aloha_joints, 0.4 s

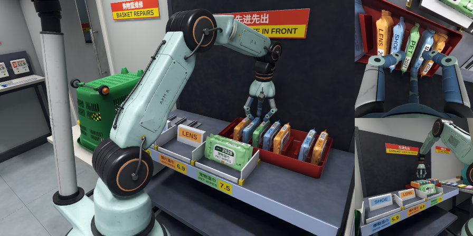R joints 12 25 77 5 67 -95, 534 -106 147, 0 4 -100, 15 99 4, 42, tips 0 -29 147, 25 14 147, -25 15 147. Torso joints 173. Base. Camera -287 -429 556, 66 62 -43, 65 -75 -8
[0.216, 0.440, 1.349, 0.089, 1.173, -1.663, 0.29, 0.000, -0.029, 0.147, 0.025, 0.014, 0.147, -0.025, 0.015, 0.147, 0.173, 0.000, 0.000, 0.000]

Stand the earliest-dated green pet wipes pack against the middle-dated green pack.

[0.198, 0.514, 1.258, 0.036, 1.180, -1.814, 0.30, 0.000, -0.029, 0.147, 0.025, 0.014, 0.147, -0.025, 0.015, 0.147, 0.173, 0.000, 0.000, 0.000]
